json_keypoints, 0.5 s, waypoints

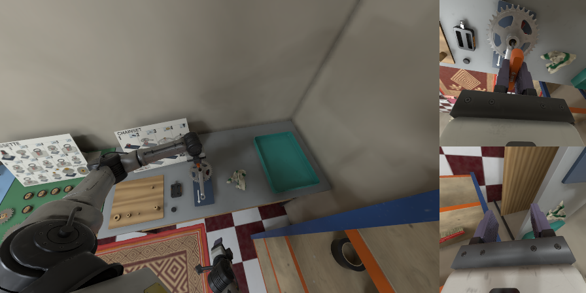R 206 18 90, 41 24 -88, 34 86 39, 60. L 453 357 224, 0 0 -100, 76 -65 0, 15. Base. Head 35 57. Camera 217 41 949, 44 31 -84, 58 -81 0
{"right": {"points": [156.4, -10.3, 195.6, 192.0, -15.7, 74.4, 219.0, 52.5, 105.4]}, "left": {"points": [452.2, 357.4, 344.1, 465.8, 345.7, 224.1, 439.3, 368.8, 224.0]}, "base": [0.0, 0.0, 0.000], "head": [0.619, 0.999]}

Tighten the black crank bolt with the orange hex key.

{"right": {"points": [156.2, -10.9, 195.7, 191.8, -16.4, 74.5, 218.7, 51.9, 105.5]}, "left": {"points": [451.8, 356.4, 343.5, 461.4, 360.5, 223.5, 443.1, 352.5, 223.4]}, "base": [-0.1, -0.1, 0.000], "head": [0.621, 1.000]}
